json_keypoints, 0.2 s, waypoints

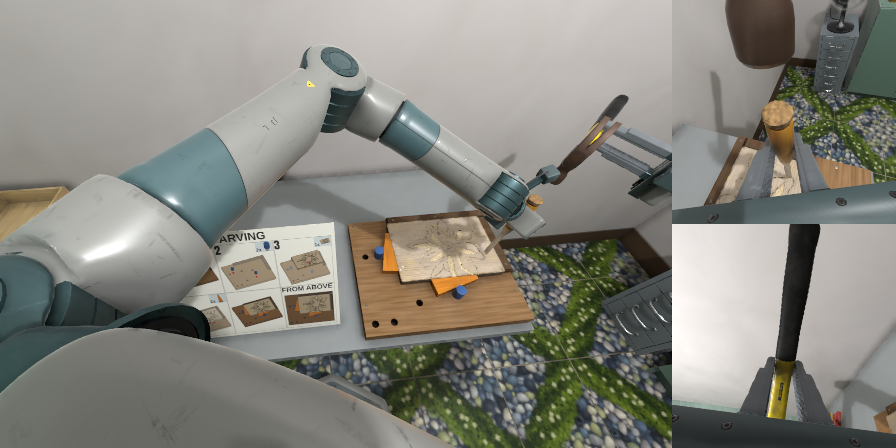R 787 -270 418, 38 92 9, -3 10 -99, 27. L 677 -213 224, 54 -44 -71, -62 -79 2, 26. Base. Camera 127 28 766, 54 24 -81, 41 -91 0
{"right": {"points": [741.0, -380.3, 407.4, 787.7, -272.3, 440.9, 786.5, -267.5, 394.3]}, "left": {"points": [611.8, -160.0, 309.6, 662.7, -231.4, 224.5, 691.2, -195.0, 223.6]}, "base": [0.0, 0.0, 0.000]}

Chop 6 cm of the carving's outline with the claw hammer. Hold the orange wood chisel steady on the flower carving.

{"right": {"points": [687.2, -405.8, 406.7, 744.8, -301.3, 422.6, 744.4, -299.9, 402.7]}, "left": {"points": [559.5, -163.7, 326.4, 629.7, -214.7, 242.9, 639.3, -197.1, 242.6]}, "base": [-0.1, 0.0, 0.000]}
